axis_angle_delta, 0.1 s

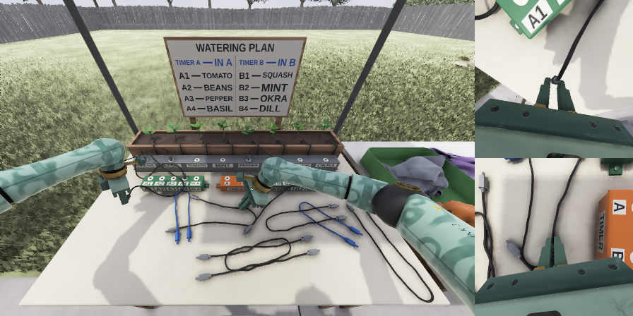R 479 -20 22, -12 47 -87, 96 27 2, 4. L 482 417 68, -15 18 -97, -77 -64 0, 15. Base. Head 0 43. Camera 159 0 574, 73 0 -68, 0 -100 0

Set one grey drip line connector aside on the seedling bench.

right position: 0.0 0.0 0.0; gripper: 0.0
left position: -1.0 1.2 -1.0; rotation: 0.66 0.49 -0.56 14.6; gripper: 0.0
base: 0.0 0.0 0.0
